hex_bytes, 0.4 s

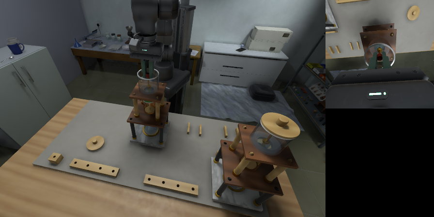R -52 294 512, 0 100 0, -98 0 21, 14. Base. Camera 655, 1 67 74, 100 -2 0

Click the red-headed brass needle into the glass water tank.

7FF800880800800800FFF800800800
